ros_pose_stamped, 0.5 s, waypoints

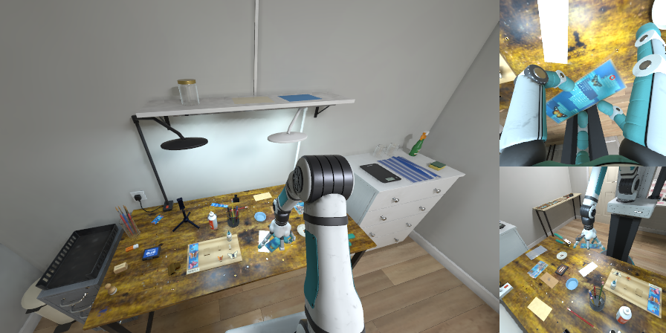R 500 -74 140, -4 -3 -100, -89 -45 5, 50, tips 0 -33 136, 105 -34 136, 19 27 135, -20 27 135, -104 -34 137. Base. Camera 30 170 943, 82 -15 -56, -18 -98 0
pose: {position: {x: 0.4996, y: -0.0736, z: 0.1396}, orientation: {x: 0.851, y: -0.525, z: -0.006, w: 0.024}}
gripper: {position: 0.0505}
thumb: {thumb_x: 0.0000, thumb_y: -0.0332, thumb_z: 0.1358}
index: {index_x: 0.1048, index_y: -0.0340, index_z: 0.1355}
middle: {middle_x: 0.0194, middle_y: 0.0268, middle_z: 0.1353}
ring: {ring_x: -0.0197, ring_y: 0.0271, ring_z: 0.1351}
little: {little_x: -0.1040, little_y: -0.0341, little_z: 0.1368}
base: {forward: 0.0000, left: 0.0000, turn_left: 0.000}

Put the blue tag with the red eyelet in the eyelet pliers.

pose: {position: {x: 0.4634, y: -0.2309, z: 0.0951}, orientation: {x: 0.743, y: -0.668, z: 0.001, w: 0.041}}
gripper: {position: 0.0479}
thumb: {thumb_x: 0.0000, thumb_y: -0.0319, thumb_z: 0.1353}
index: {index_x: 0.1049, index_y: -0.0340, index_z: 0.1355}
middle: {middle_x: 0.0189, middle_y: 0.0259, middle_z: 0.1354}
ring: {ring_x: -0.0190, ring_y: 0.0261, ring_z: 0.1346}
little: {little_x: -0.1078, little_y: -0.0354, little_z: 0.1336}
base: {forward: 0.0000, left: 0.0001, turn_left: 0.000}
